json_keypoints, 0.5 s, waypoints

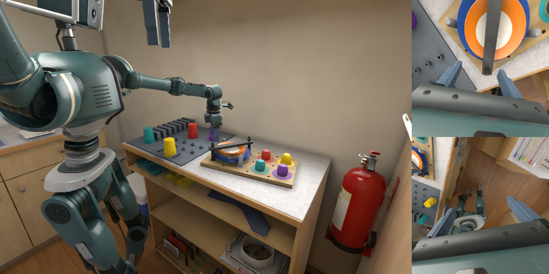R 360 -209 1374, 0 0 -100, 0 -100 0, 110. L 488 217 986, 3 11 -99, 20 -97 -10, 76. Base. Camera 467 -693 1341, -2 93 -37, 100 2 -2
{"right": {"points": [360.3, -209.3, 1493.9, 360.3, -144.2, 1374.0, 360.3, -274.2, 1373.9]}, "left": {"points": [484.8, 203.9, 1104.8, 497.9, 170.5, 980.6, 478.8, 264.3, 990.7]}, "base": [0.0, 0.0, 0.000]}

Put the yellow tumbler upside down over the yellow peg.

{"right": {"points": [360.2, -209.2, 1494.2, 360.3, -144.1, 1374.2, 360.2, -274.1, 1374.2]}, "left": {"points": [381.2, 260.4, 1107.4, 391.3, 202.4, 992.3, 420.9, 293.9, 989.0]}, "base": [0.1, -0.1, 0.000]}
